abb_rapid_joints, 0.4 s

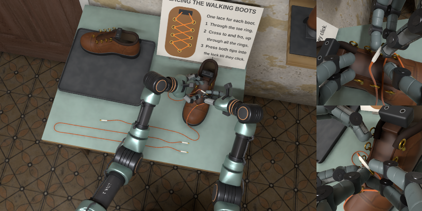R joints 56 -8 70 35 -93 75, 711 -15 900, 37 67 -64, 63 -69 -35, 0, tips 0 -7 145, 12 8 147, -12 3 146. L joints 58 -7 68 35 -91 21, 725 27 903, 40 -66 -64, -91 -22 -35, 36, tips 0 27 146, 12 -26 147, -12 -26 147. Torso joints 489. Base. Camera 142 16 2144, 35 11 -93, 32 -95 1
T_ROB_R: MoveAbsJ [56.5,-8.3,70.3,34.6,-93.1,74.9], vmax, fine, tool0;
T_ROB_R: g_MoveTo 0.0;
T_ROB_R: Set_thumb [0.0,-7.5,145.3];
T_ROB_R: Set_index [11.5,7.6,146.9];
T_ROB_R: Set_middle [-11.5,2.7,145.6];
T_ROB_L: MoveAbsJ [57.5,-7.0,68.4,34.7,-90.9,21.0], vmax, fine, tool0;
T_ROB_L: g_MoveTo 35.9;
T_ROB_L: Set_thumb [0.0,27.1,145.7];
T_ROB_L: Set_index [11.5,-26.0,146.7];
T_ROB_L: Set_middle [-11.5,-25.8,146.7];
Set_torso [488.9];
Set_base [0.0,0.0,0.0];

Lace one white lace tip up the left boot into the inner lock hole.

T_ROB_R: MoveAbsJ [56.5,-8.3,70.2,34.6,-93.2,74.9], vmax, fine, tool0;
T_ROB_R: Set_thumb [0.0,-3.9,143.7];
T_ROB_R: Set_index [11.5,2.8,144.9];
T_ROB_R: Set_middle [-11.5,1.7,145.1];
T_ROB_L: MoveAbsJ [57.7,-7.0,68.2,34.7,-90.9,21.0], vmax, fine, tool0;
T_ROB_L: g_MoveTo 36.1;
T_ROB_L: Set_thumb [0.0,27.2,145.7];
T_ROB_L: Set_index [11.5,-25.9,146.6];
T_ROB_L: Set_middle [-11.5,-25.9,146.6];
Set_base [0.0,-0.2,0.0];
